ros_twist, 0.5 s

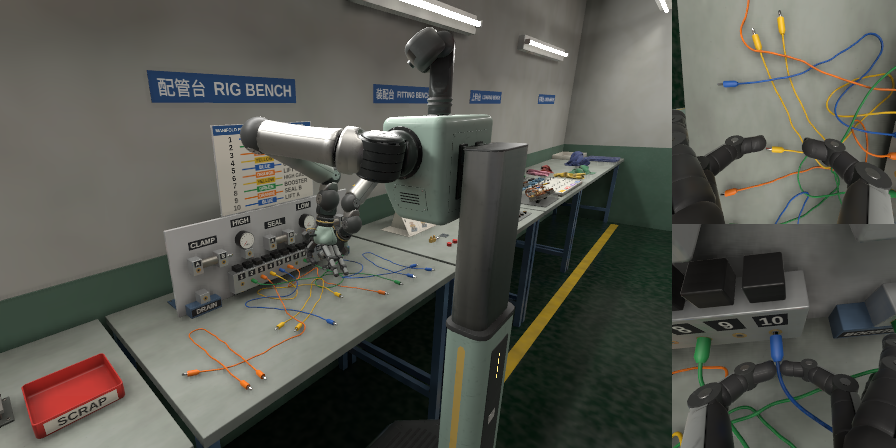R 576 -59 50, 64 -1 -76, -2 -100 0, 3, tips 0 -17 129, 23 103 129, 0 3 131, -23 101 131. L 374 170 137, 1 21 -98, 100 -1 0, 36, tips 0 28 128, 23 -103 129, 0 -26 130, -23 -103 129. Base. Camera -459 931 637, 67 -68 -29, -72 -70 -2

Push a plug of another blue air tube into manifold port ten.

right_twist: {linear: {x: 0.024, y: -0.001, z: -0.004}, angular: {x: 0.00, y: 0.00, z: 0.00}}
right_gripper: {position: 0.001}
right_thumb: {thumb_x: 0.000, thumb_y: 0.037, thumb_z: -0.020}
right_index: {index_x: 0.000, index_y: -0.017, index_z: 0.015}
right_middle: {middle_x: 0.000, middle_y: -0.037, middle_z: -0.034}
right_ring: {ring_x: 0.000, ring_y: -0.021, ring_z: 0.019}
left_twist: {linear: {x: -0.001, y: 0.000, z: 0.000}, angular: {x: 0.00, y: 0.00, z: 0.00}}
left_gripper: {position: 0.036}
left_thumb: {thumb_x: 0.000, thumb_y: 0.000, thumb_z: 0.000}
left_index: {index_x: 0.000, index_y: 0.000, index_z: 0.000}
left_middle: {middle_x: 0.000, middle_y: 0.000, middle_z: 0.000}
left_ring: {ring_x: 0.000, ring_y: 0.000, ring_z: 0.000}
cmd_vel: {linear: {x: 0.000, y: 0.000}, angular: {z: 0.000}}
